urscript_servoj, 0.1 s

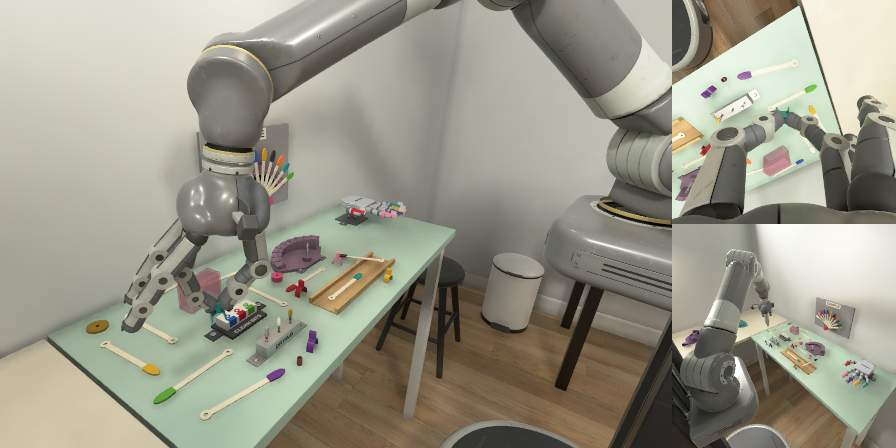R joints -45 47 15 76 -29 61 -24, 457 569 138, 5 11 -99, 35 93 12, 0, tips 0 -12 175, 30 103 173, 0 11 177, -30 101 174. Torso joints 757. Camera 63 788 423, 61 -70 -37, -74 -67 6
servoj([-0.7855, 0.8132, 0.2665, 1.3251, -0.4980, 1.0624, -0.4148])
rq_move(255)
set_thumb([0.000, -0.012, 0.175])
set_index([0.030, 0.103, 0.173])
set_middle([0.000, 0.011, 0.177])
set_ring([-0.030, 0.101, 0.174])
set_torso([0.757])

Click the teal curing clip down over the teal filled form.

servoj([-0.7353, 0.7112, 0.2192, 1.4893, -0.4406, 0.9885, -0.2494])
set_thumb([0.000, 0.012, 0.162])
set_index([0.030, 0.100, 0.174])
set_middle([0.000, -0.026, 0.155])
set_ring([-0.030, 0.100, 0.175])
